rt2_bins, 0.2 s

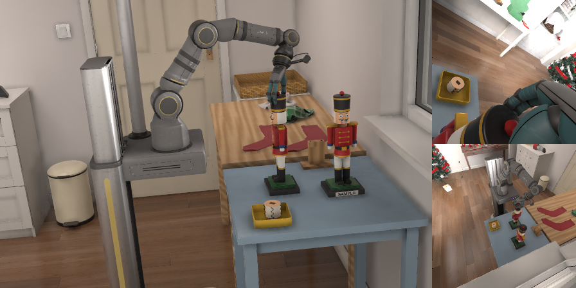R 448 1 338, 0 -1 -100, -65 -76 0, 49, tips 12 8 104, 18 69 105, 3 70 105. Base. Camera 139 -1852 822, 4 95 -32, 99 -7 -8

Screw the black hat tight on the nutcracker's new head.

0 128 128 127 127 127 143 103 128 114 130 128 136 129 127 133 129 128 128 128
